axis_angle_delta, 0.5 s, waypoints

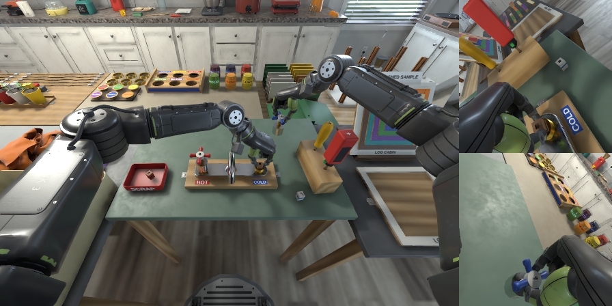R 630 -190 994, -1 0 -100, 70 72 -1, 10, tips 15 29 124, 16 64 125, 7 45 63, -10 43 56, -22 42 51. L 483 -107 908, 0 0 -100, 0 100 0, 4, tips 15 -34 123, 16 -61 125, 6 -44 67, -10 -41 60, -21 -40 54. Base. Head 0 48. Camera 105 -3 1389, 67 0 -75, 0 -100 0

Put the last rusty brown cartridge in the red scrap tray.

right position: 0.0 0.0 0.1; gripper: 0.0; thumb: 0.2 1.7 -0.5; index: 0.2 -1.7 -0.6; middle: 0.0 0.0 0.1; ring: 0.0 0.0 0.0; little: 0.0 0.0 0.0
left position: 0.0 0.0 0.6; rotation: -0.56 -0.62 -0.54 0.1; gripper: 0.0; thumb: 0.3 -2.9 -1.3; index: 0.5 3.2 -1.6; middle: 0.0 -0.1 -0.5; ring: 0.0 -0.1 -0.3; little: 0.0 -0.1 -0.2
base: 0.0 0.0 0.0
